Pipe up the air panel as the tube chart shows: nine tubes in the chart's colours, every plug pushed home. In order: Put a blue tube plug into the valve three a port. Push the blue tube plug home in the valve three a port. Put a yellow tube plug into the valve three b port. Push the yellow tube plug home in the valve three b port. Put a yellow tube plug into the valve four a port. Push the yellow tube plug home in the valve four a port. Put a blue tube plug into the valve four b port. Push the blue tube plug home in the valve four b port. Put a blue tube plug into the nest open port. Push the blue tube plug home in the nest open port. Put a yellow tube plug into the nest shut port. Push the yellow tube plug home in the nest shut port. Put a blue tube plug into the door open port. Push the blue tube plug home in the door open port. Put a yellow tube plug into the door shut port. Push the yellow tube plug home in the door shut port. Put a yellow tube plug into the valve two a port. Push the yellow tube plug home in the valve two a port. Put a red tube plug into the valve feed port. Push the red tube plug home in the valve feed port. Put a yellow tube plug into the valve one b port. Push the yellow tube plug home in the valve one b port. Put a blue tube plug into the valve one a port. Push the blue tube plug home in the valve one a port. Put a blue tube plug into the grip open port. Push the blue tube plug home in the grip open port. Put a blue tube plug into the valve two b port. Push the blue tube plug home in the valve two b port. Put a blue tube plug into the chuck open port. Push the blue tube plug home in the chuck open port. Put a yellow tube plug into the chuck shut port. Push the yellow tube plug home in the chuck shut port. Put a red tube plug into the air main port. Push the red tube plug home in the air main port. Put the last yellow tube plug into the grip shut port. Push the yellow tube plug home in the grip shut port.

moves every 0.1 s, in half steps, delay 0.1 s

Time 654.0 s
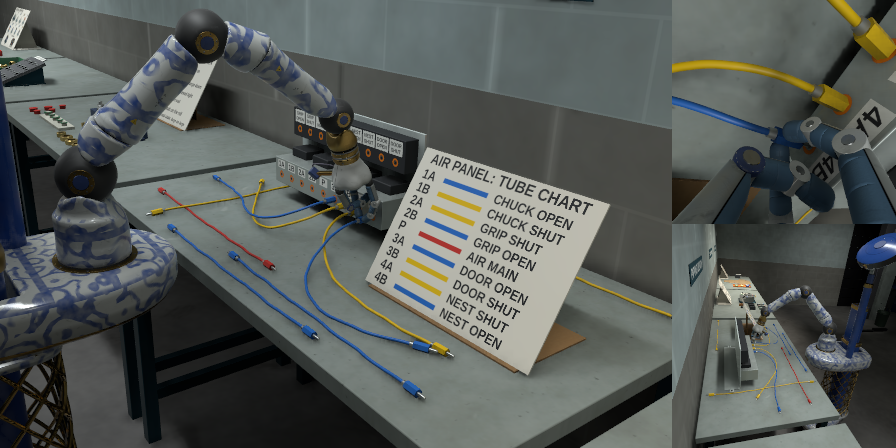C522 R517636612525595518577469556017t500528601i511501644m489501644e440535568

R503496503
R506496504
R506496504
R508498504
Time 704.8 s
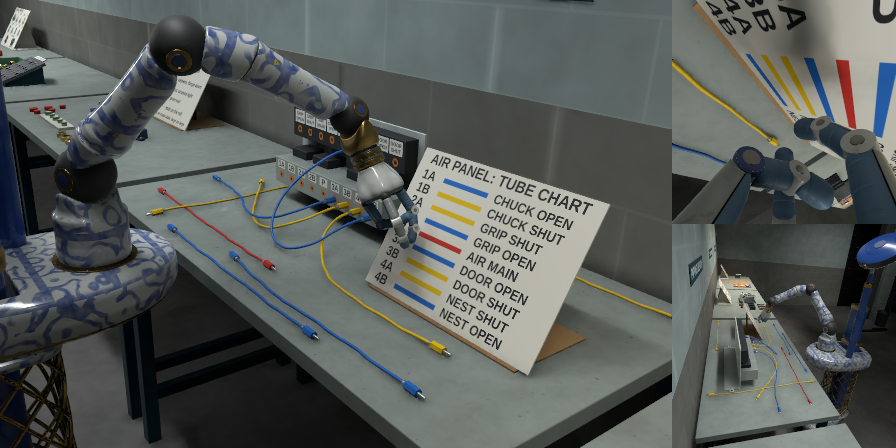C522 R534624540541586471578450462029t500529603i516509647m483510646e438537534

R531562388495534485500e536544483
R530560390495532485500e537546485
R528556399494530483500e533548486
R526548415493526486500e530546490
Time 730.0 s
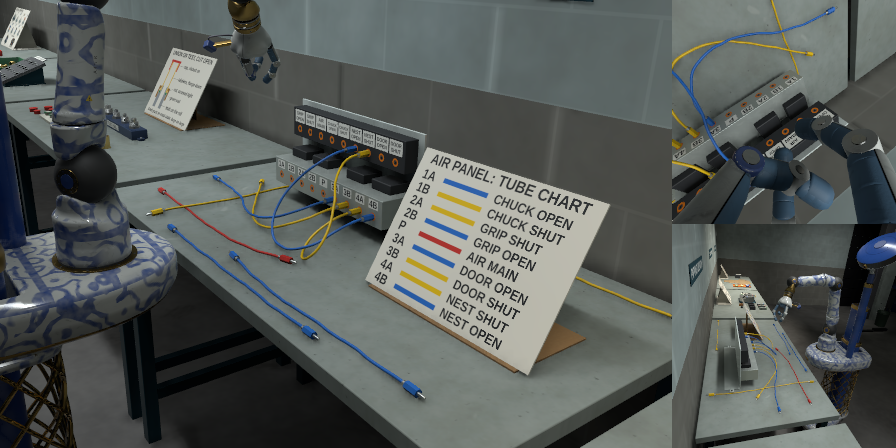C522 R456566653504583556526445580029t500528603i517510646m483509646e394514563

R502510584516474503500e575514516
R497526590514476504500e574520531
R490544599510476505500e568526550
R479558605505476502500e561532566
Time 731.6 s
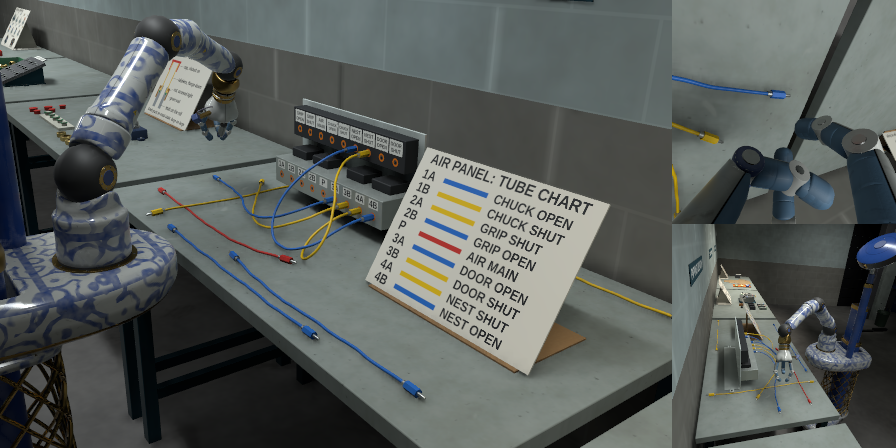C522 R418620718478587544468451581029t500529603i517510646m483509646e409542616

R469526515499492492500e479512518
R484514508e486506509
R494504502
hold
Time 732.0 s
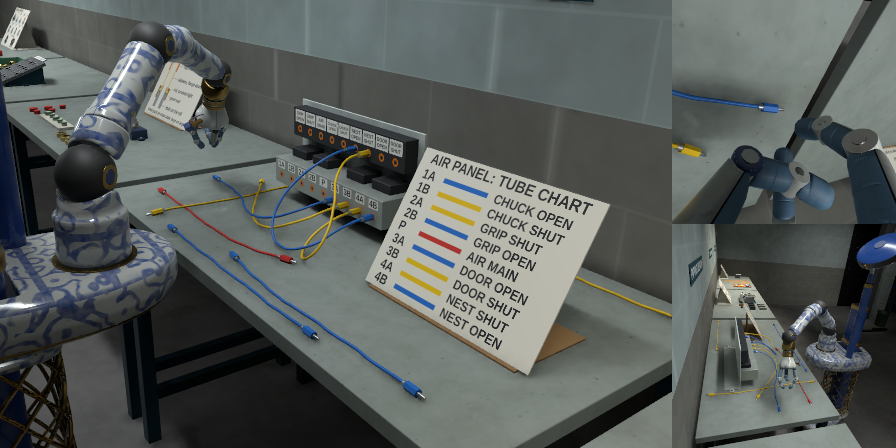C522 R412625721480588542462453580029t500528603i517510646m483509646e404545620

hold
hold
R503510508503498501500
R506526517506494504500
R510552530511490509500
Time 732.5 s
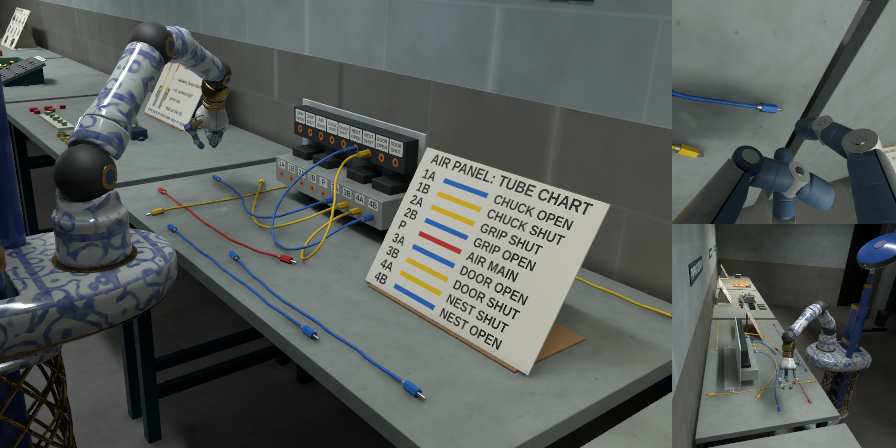C522 R412626722479588543461452579029t500529603i517510646m483509646e404546620

R513570542517488511500
R514572546520488510500
R513566542520488510500
R508548529515492507500
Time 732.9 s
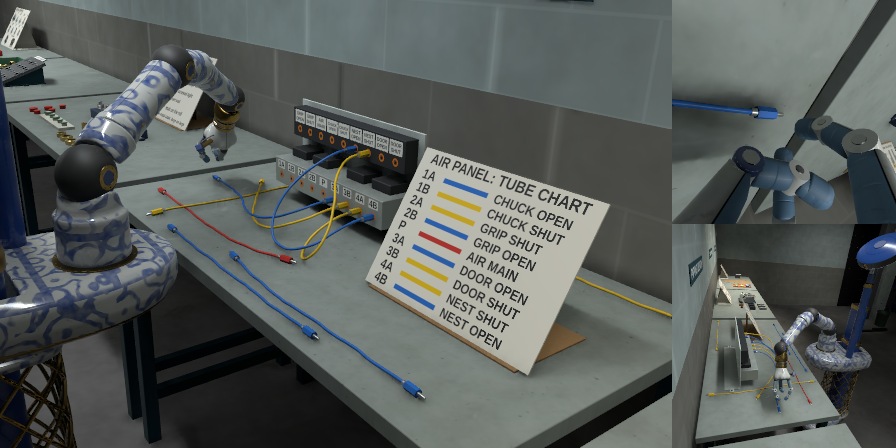C522 R415641732468580551458440568029t500528603i517510646m483509646e415561627

R507530519510496505500
R503512509
R501504504
hold
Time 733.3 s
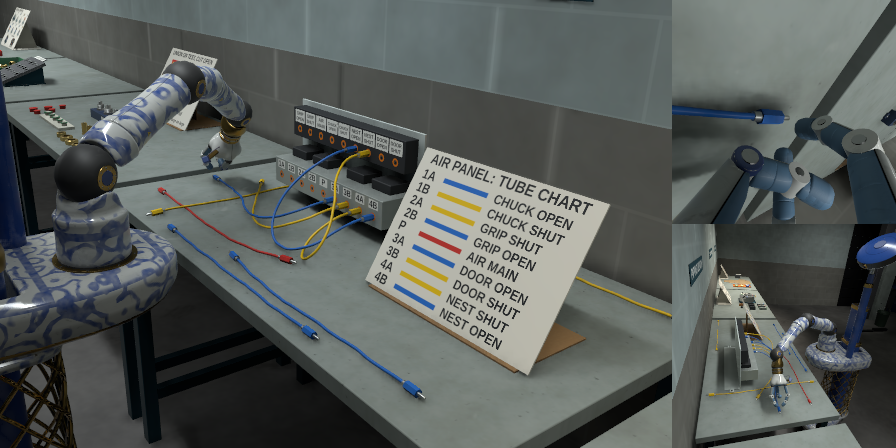C522 R416645735465577554459436565029t500529603i517510646m483509646e418566628

hold
hold
hold
R501508497492498494500
R502518495481498488500
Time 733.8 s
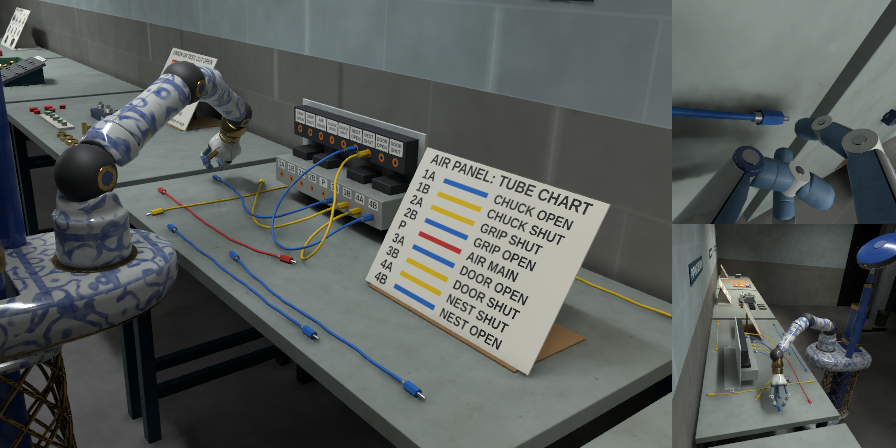C522 R416645735465577554458436565029t500529603i517510646m483509646e418566628

R502528495478498486500
R501530496481498488500
R501524496489498491500
R500516500494500496500
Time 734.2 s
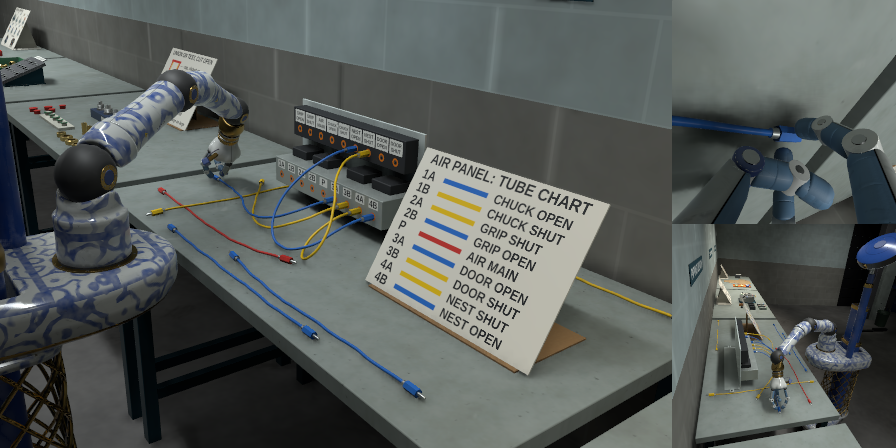C522 R416651733472587541452450572029t500528603i517510646m483509646e412573633

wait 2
Rm501500501
hold
Ri492495500
Ri483490492m505497500
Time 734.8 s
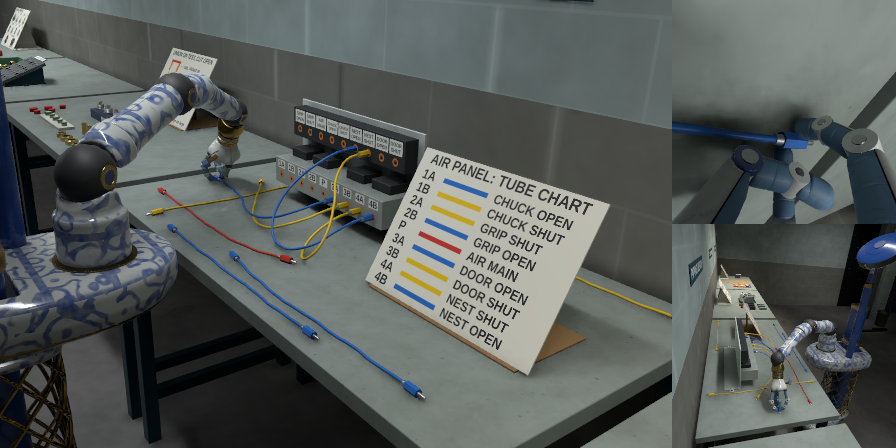C522 R416652733473587540452451573029t500528603i517510646m484509647e412574633

Ri483490491m518489490
Ri482489488m518490489
Ri482493487m518490489
Ri480496487m517493491
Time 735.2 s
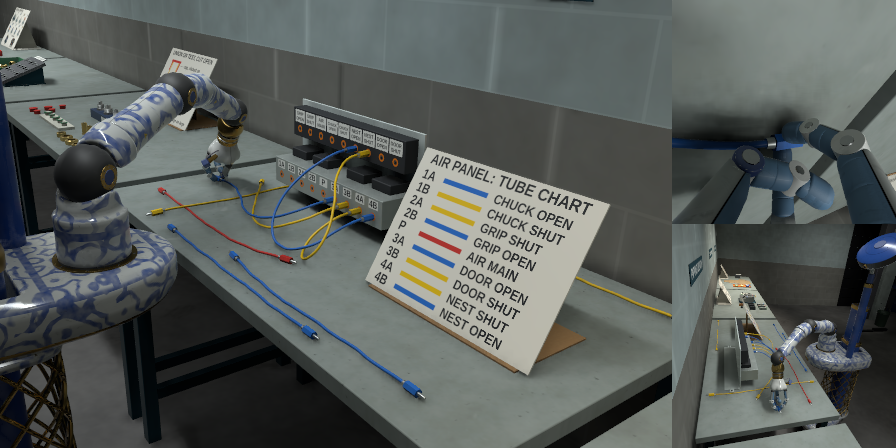C522 R416652733473587541452451573020t500529603i510501643m486506646e412573633

Ri481499489m517495492
Rt500500499
hold
Rt500500499i482501491
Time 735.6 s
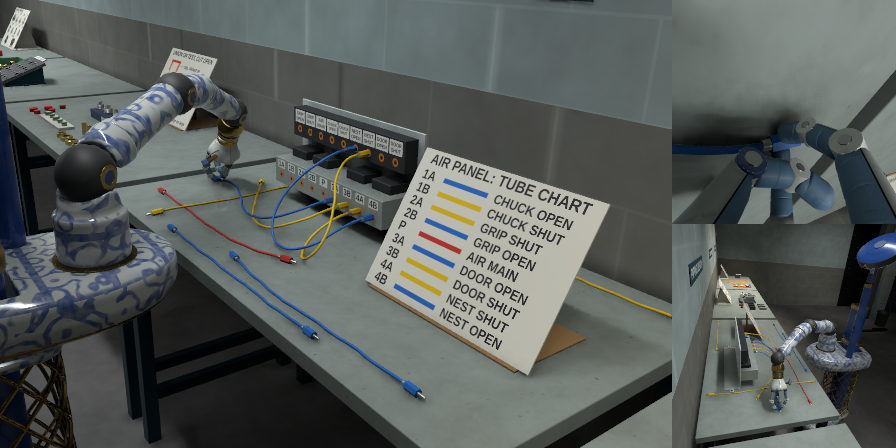C522 R416652733473587541452451573019t500528602i509498642m486505645e412573633

hold
hold
hold
hold
Rt500500501i510506501m495503500
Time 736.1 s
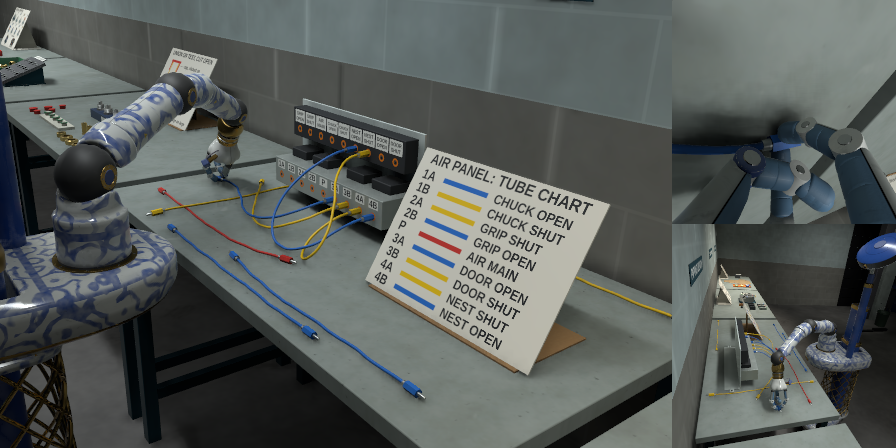C522 R416652733473587541452451573019t500528601i509498642m486505645e412573633

Ri509505499m492505500
Ri509505499m490506499
Rt500500499i511506501m490505500
Ri505505504m499501501
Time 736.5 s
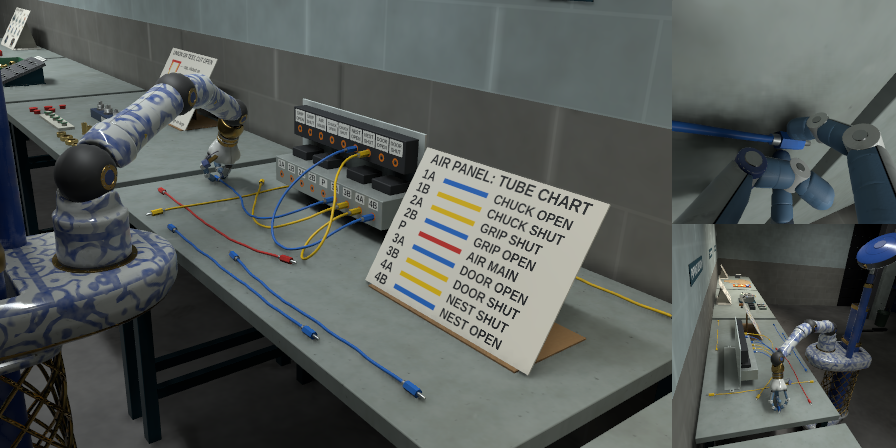C522 R416652733473587540452451573030t500528602i517503641m478509645e412574633

Ri500505505m505499502
Ri496503504
Rm506499501
Rt500500501m505499500
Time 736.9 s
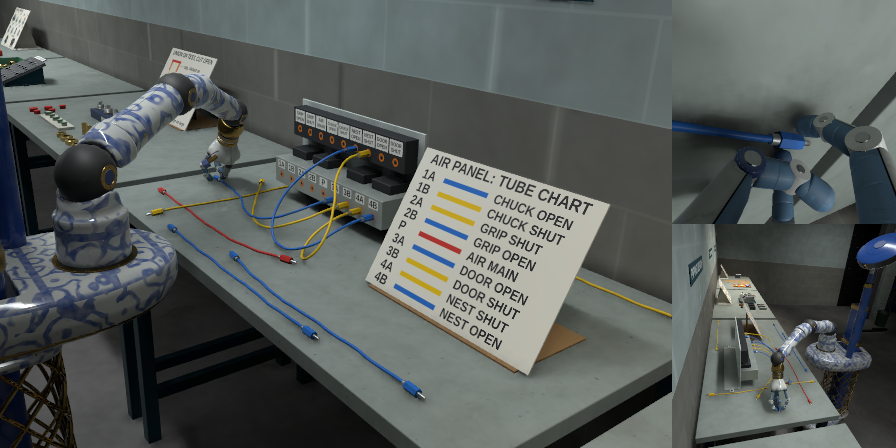C522 R416652733473587540452451573032t500528601i519509646m481510647e412574633

Ri498500500m506499499
Rm506499499
Ri498500500m504499499
Rm499500500
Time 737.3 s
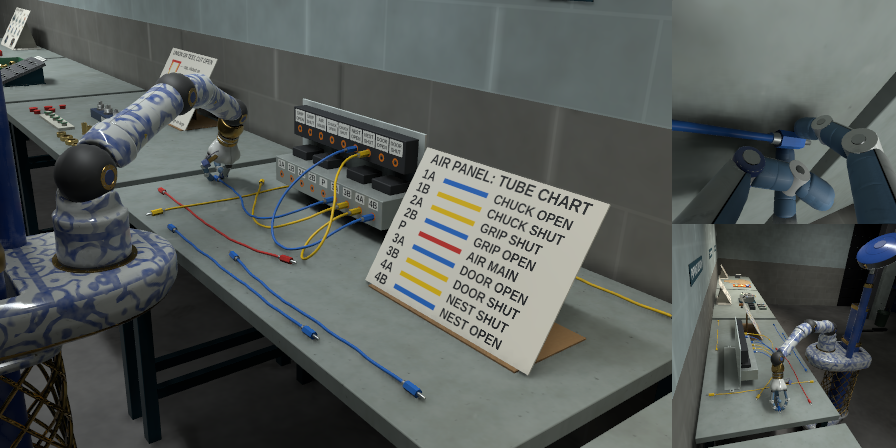C522 R416652733473587540452451573027t500529602i517509646m487509646e412574633

Rm497500500
R501500496i499500500m496500500
R501500491499504498500
R503498490i501499500m497500501
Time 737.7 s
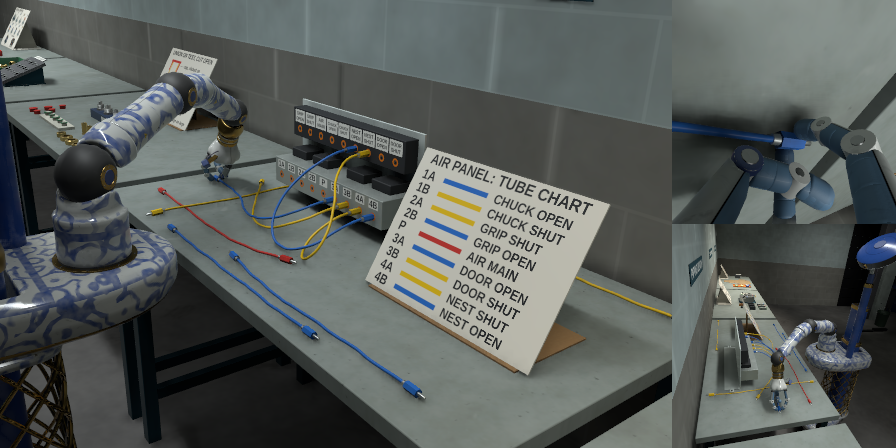C522 R416652732473587541452451573028t500529602i516510646m484509646e411572633

R501498496500502500500i502498500
Ri502499500m499500500
R500500500i501500500
Ri500501500m501500500
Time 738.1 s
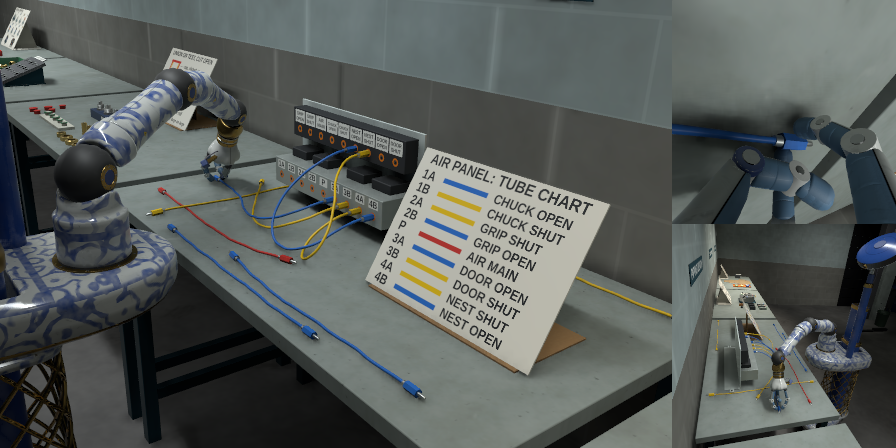C522 R416652732474587541453451574029t500529602i517509646m483509646e412571633

Ri489495497m515493495
Ri486493496m517491491
Ri483491491m518490489
Ri481491489m518492488
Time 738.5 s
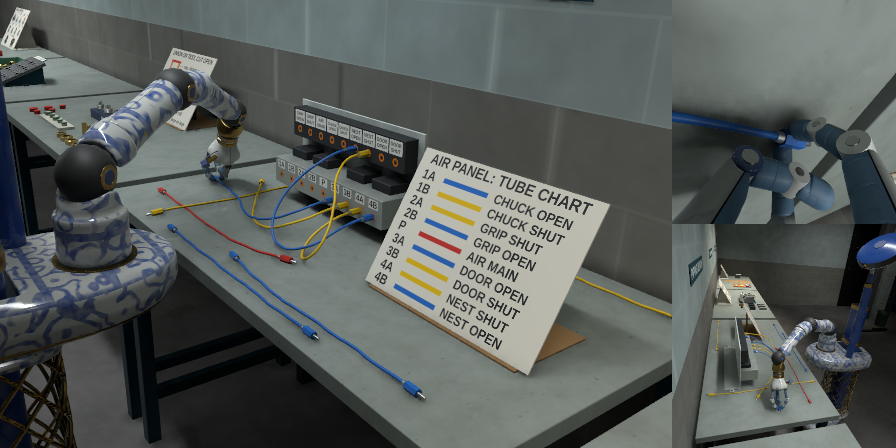C522 R416652732474587541453451574020t500528602i513506646m489502644e412571633

Rm520496487
Ri483494490m520499489
hold
Rt500500499
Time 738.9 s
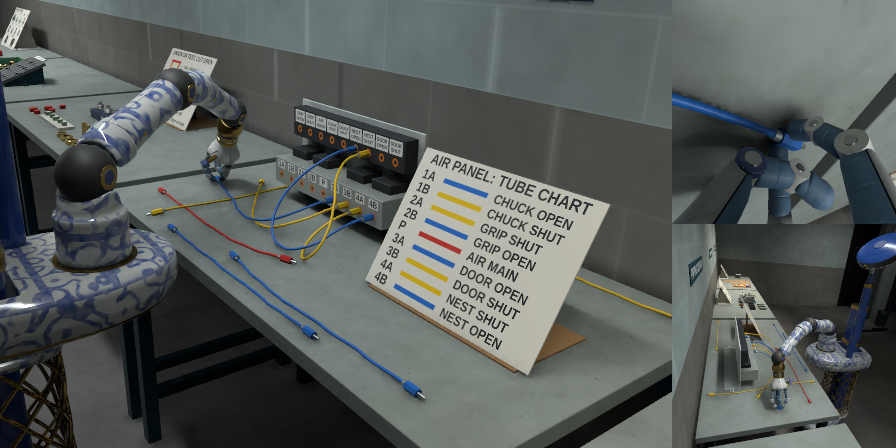C522 R416652732474587541453451574019t500528602i513504645m489500642e412571633

Rm519500490
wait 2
R500484500
R501464496500502500500
R503438478498506501500
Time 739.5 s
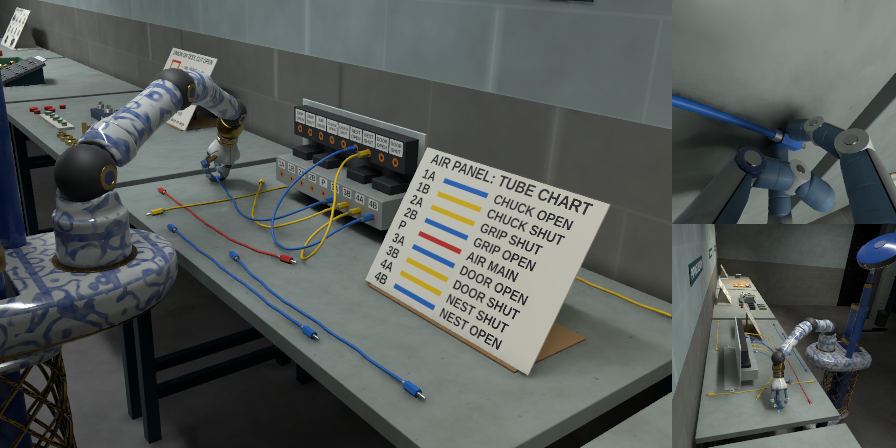C522 R417651732474587541453451574019t500528601i513503645m490500642e411571632

R505424458494512500500
R506426437487532500500
R506438420483554500500
R509442404482564498500
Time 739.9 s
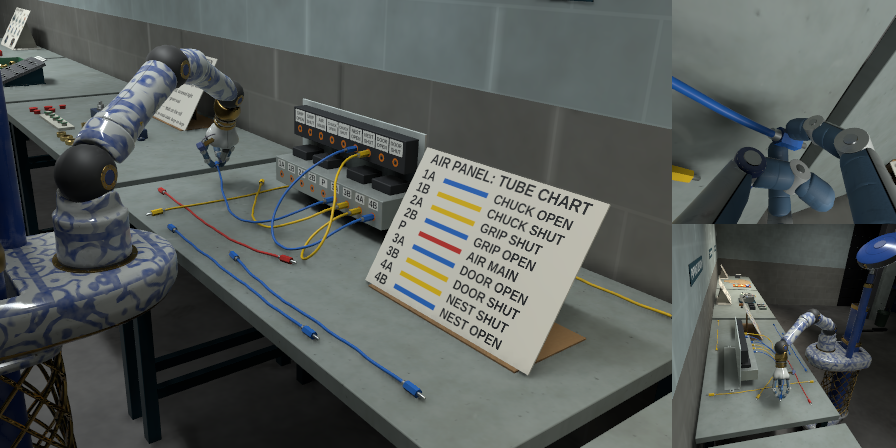C522 R417638724478589540462454580019t500528601i513503645m490500642e409555626

R509442393482564498500
R511440390487564498500e427414430
R513442390489566498500
R515442391492568496500
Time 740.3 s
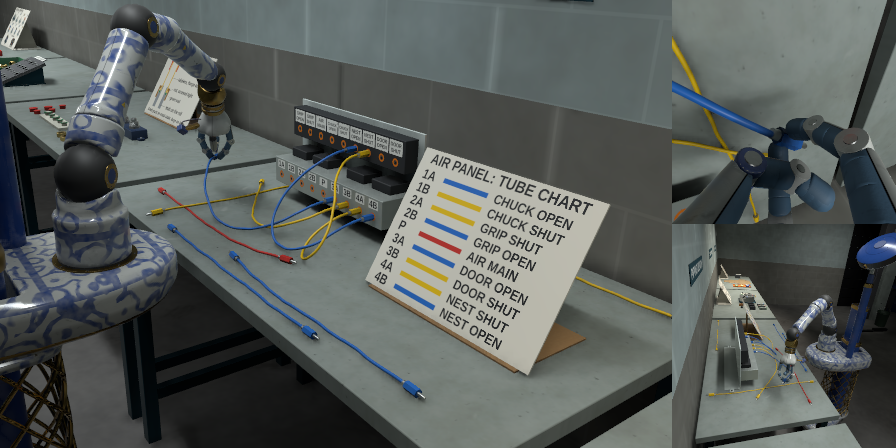C522 R420625700499593536507464593019t500528601i513503645m490500642e392530607

R521446391494566496500
R533448393496554495500
R547452397497542497500
R561456402496532499500
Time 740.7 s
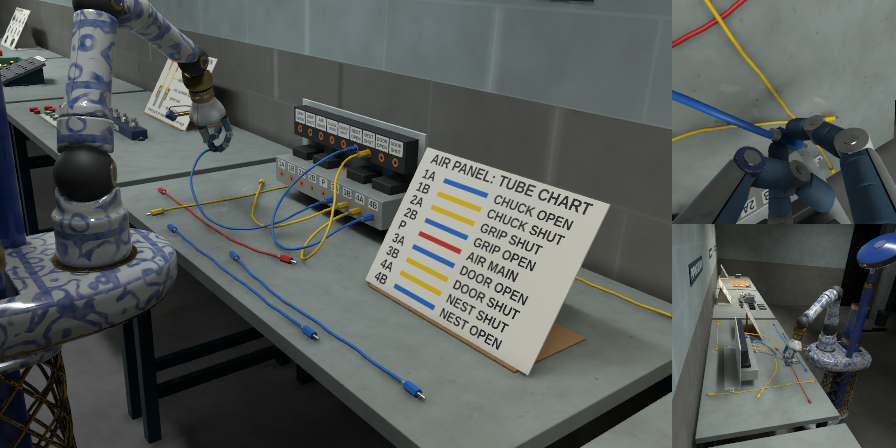C522 R427614678515594531544465583019t500528601i513503645m490500642e385520590

R569460406496526499500
R577462410497522499500
R579464409498520501500
R579464411498520501500
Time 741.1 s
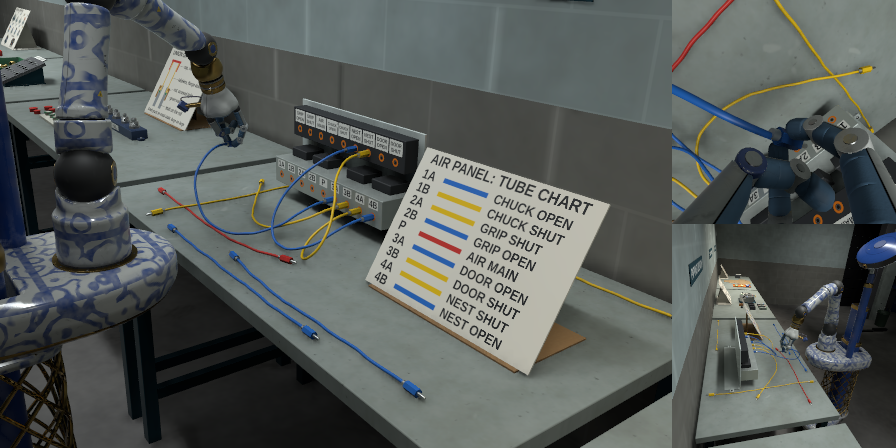C522 R441606658521594528558466574019t500528601i513503645m490500642e389516577

R579466411497522499500
R582468412497522499500
R584472412497520499500
R588478412499516498500
